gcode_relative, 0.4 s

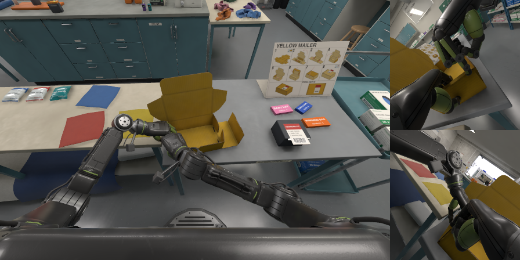R 387 110 888, 29 21 -93, 79 49 36, 0, tips 21 44 80, 17 49 125, 6 44 74, -10 41 66, -22 38 60. L 456 119 839, 7 -28 -96, -20 94 -29, 9, tips 15 -37 123, 22 -61 125, 4 -61 124, -12 -63 120, -27 -63 109. Base. Head 0 54. Camera 91 0 1430, 59 0 -81, 0 -100 0

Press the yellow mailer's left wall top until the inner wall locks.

T1 G91 G1 X-2.3 Y3.1 Z25.0
T1 M100 (index) 5.8 -8.0 -1.1
T2 G91 G1 X0.8 Y0.3 Z-0.5 A0.0 B0.1 C0.0 S0.0
T2 M100 (index) 0.0 0.5 -1.2
T2 M100 (middle) -0.5 1.1 -0.3
T2 M100 (ring) -0.1 3.1 0.3
